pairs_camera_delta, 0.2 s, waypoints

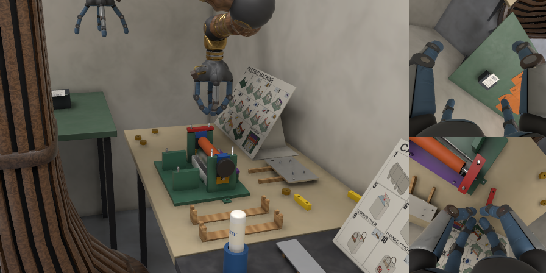R 28 -96 1469, -3 93 36, -13 -36 92, 17, tips 0 -18 179, 20 0 179, 0 18 179, -19 0 179. L -473 -488 1900, -3 94 35, 31 34 -89, 195, tips 0 110 179, 110 0 179, 0 -110 179, -110 0 179. Base. Camera 605, 2 -94 -35

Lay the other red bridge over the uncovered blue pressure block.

R: position x=-4 y=+3 z=+5 rotation rx=-0.1 ry=+1.2 rz=+0.5 grip=+3 thumb thumb_x=+0 thumb_y=-3 thumb_z=-1 index index_x=+2 index_y=+0 index_z=-1 middle middle_x=+0 middle_y=+3 middle_z=-1 ring ring_x=-3 ring_y=+0 ring_z=-1 | L: position x=+0 y=+0 z=-1 rotation rx=+0.1 ry=+0.0 rz=+0.0 | base forward=+0 left=+0 turn_left=+0.0
